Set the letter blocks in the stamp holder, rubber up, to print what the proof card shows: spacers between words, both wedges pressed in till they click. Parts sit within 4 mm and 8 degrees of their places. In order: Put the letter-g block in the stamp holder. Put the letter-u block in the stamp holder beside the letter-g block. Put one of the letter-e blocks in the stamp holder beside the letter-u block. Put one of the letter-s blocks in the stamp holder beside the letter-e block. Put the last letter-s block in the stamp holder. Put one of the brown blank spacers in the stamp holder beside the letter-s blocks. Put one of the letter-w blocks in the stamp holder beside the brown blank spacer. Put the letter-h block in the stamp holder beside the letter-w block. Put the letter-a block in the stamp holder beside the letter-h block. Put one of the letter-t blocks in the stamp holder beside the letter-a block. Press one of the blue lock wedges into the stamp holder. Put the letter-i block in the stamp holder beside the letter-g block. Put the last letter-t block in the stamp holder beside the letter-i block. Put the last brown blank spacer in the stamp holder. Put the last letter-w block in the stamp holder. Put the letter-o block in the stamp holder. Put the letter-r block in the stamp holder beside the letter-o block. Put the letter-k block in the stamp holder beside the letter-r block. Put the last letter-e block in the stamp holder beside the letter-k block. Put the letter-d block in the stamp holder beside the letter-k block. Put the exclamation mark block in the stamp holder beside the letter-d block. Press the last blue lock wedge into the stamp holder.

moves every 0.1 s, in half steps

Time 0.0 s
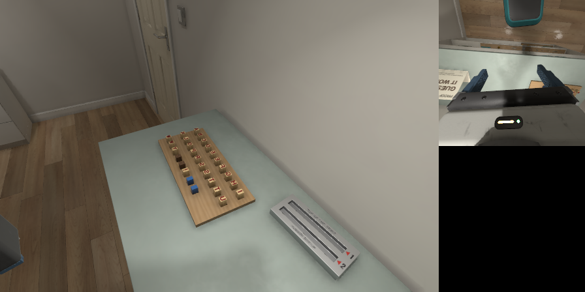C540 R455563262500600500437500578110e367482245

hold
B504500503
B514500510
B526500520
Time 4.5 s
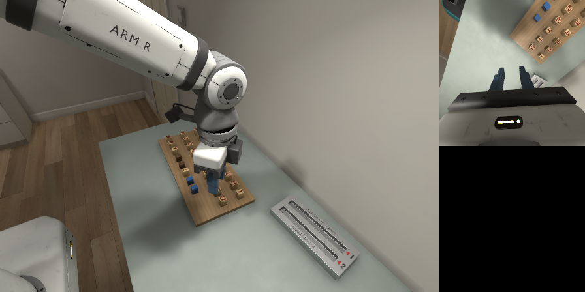C540 R502593328500600499537501593032e430488287

R518554598502540501500
R518554598503542499500
R518554598501542498500
R518554598501542498500
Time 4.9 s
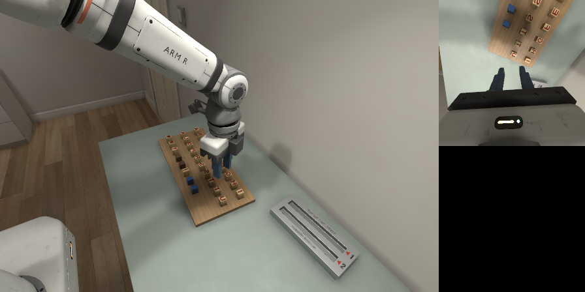C540 R505604348500600499562501579032e441494300

R519558596502542501500
R517562593502542501500
R515566586503542499500
R513568573501542498500
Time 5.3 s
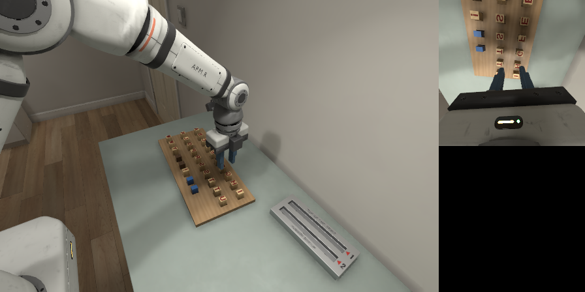C540 R509617366500600499582500557032e450505314

R512566556503540499500
R508556536502526501500
R503542518
R501524504
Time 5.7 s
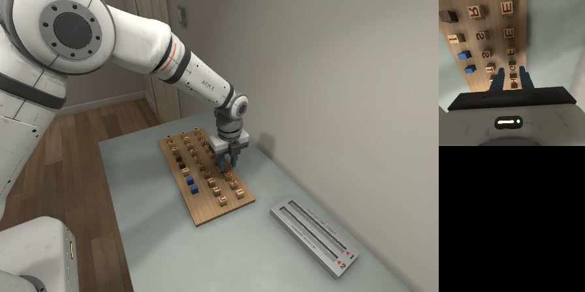C540 R510627373499600500590501543032e456513321

R500514500
hold
R500504500
R500500500
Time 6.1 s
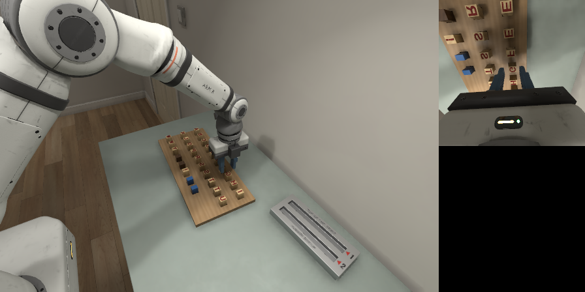C540 R510629373500600500590500544032e456514322

hold
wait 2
R503516499
R505532497499500497496
R503540497
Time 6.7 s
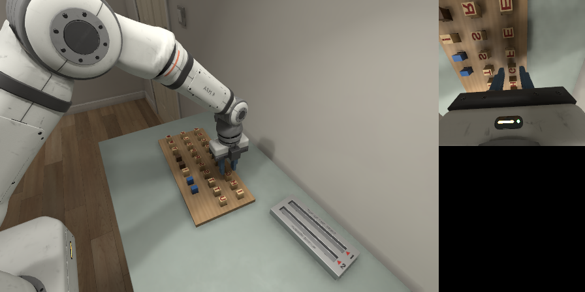C540 R511632372500600500590500544032e457516323

R500532500
R500518500
hold
hold
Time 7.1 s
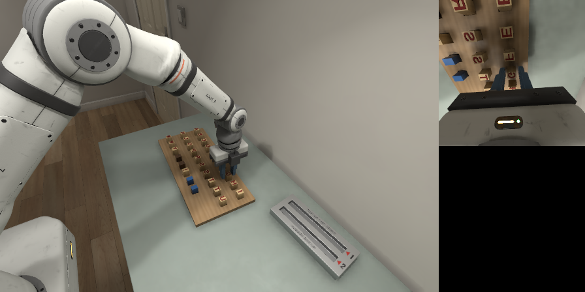C540 R511636372501600499590500544028e459518324

R498500499500500500484
hold
hold
hold
R500496500
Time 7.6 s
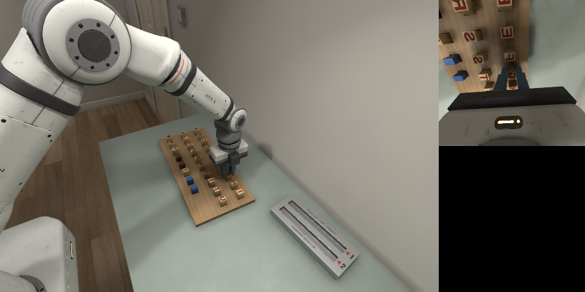C540 R511636372501600499590500544019e458518324

R500484500500500500490
R503468499
R507442492500498500500
R518426483500496500500
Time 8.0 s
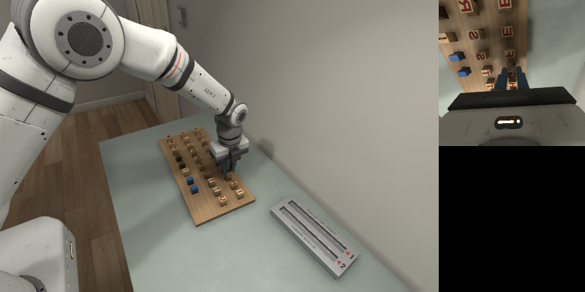C540 R511630372501600499590500544019e457515322

R543436463500494500500
R567462445
R581486433499496502500
R584494430500496500500
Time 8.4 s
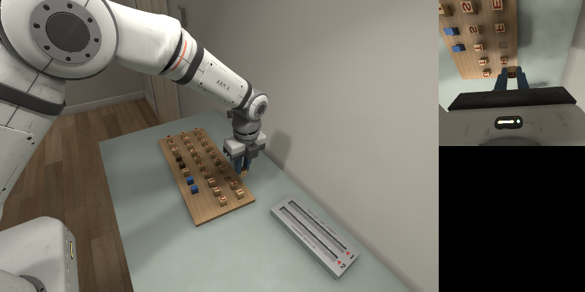C540 R523621362500600500588500547019e460513315

R584498430500494500500
R584500430
R586502430500496500500
R585500428500496500500
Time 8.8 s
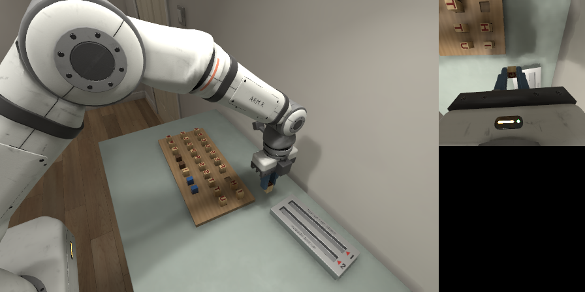C540 R540621347500600500587500550019e469517308

R585500428499494497500
R583500429
R584500430500496500500
R584500430500496500500
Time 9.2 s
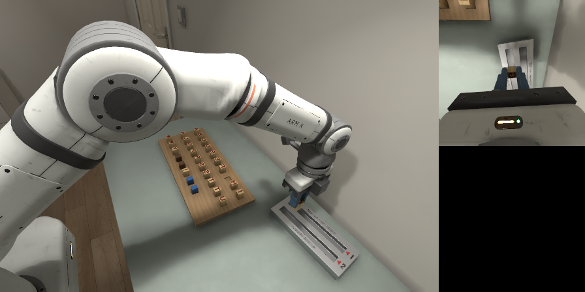C540 R557621333500600500585500553019e478524302

R584500430500494500500
R582500431
R574504437501496498500
R563510444501496498500
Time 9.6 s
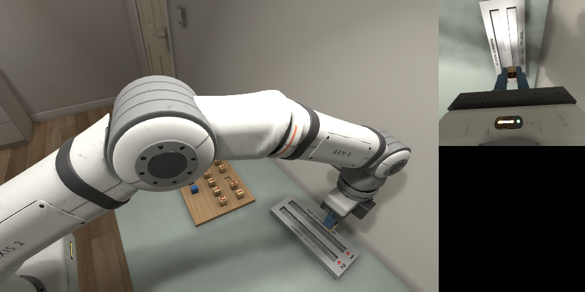C540 R574621319500600500583500555019e488535295

R545516462
R528520477
R513518491
R503510499
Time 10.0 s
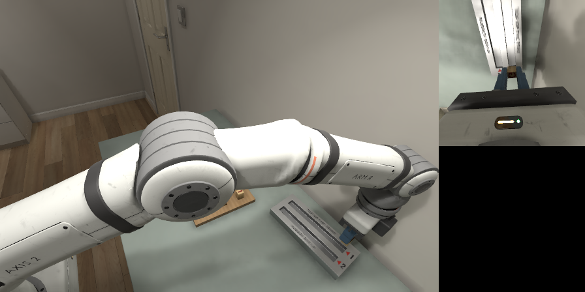C540 R580625313500600500583500556019e493543293

R500504500
R498502499
R500502500
hold
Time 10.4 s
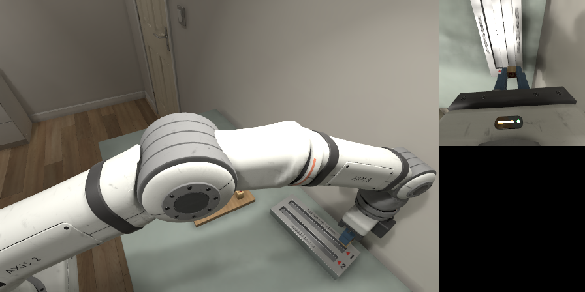C540 R580626313500600500583500556019e493543293

hold
hold
R497512501
R497526503499498497500
R497532503
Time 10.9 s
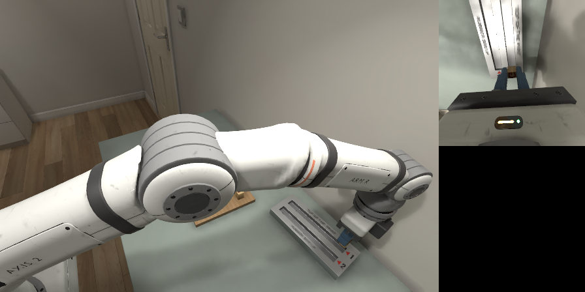C540 R580628313501600500582499557019e493543293

R499526502
R501524498
R501522498
R501518496
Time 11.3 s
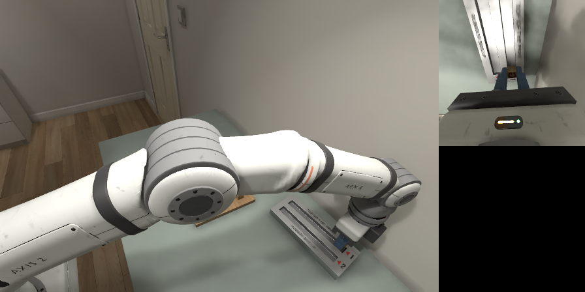C540 R580634313501600500582499557019e494545294

R501512496
hold
hold
R500502500500500500510
R500502500500500500504
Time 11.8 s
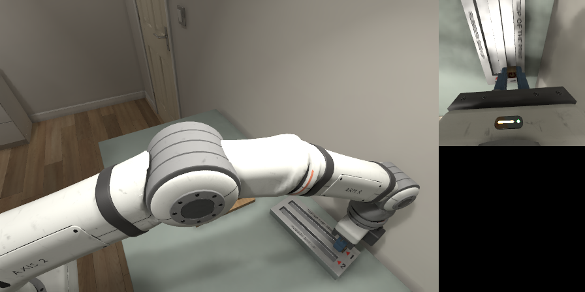C540 R580635313501600500582499557019e494546293

hold
hold
R500496500
R500478500500500500504
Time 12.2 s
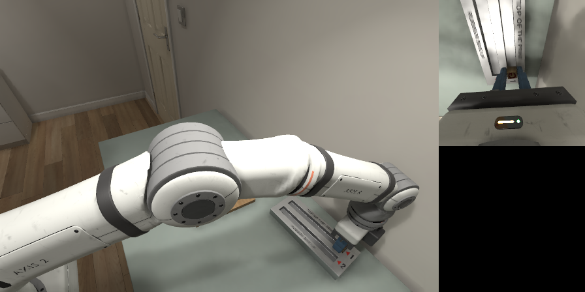C540 R580635313501600500582499557023e494546293

R495460503
R468448515500502500500
R437452529500504500505
R413468538500506500500
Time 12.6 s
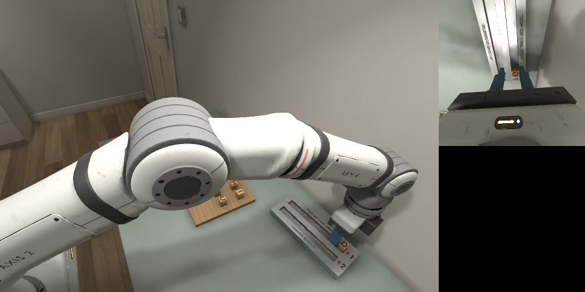C540 R574627316501600500583499556032e489536294

R403488541499506502500
R400500545499506502500
R400500546499506502500
R400498545
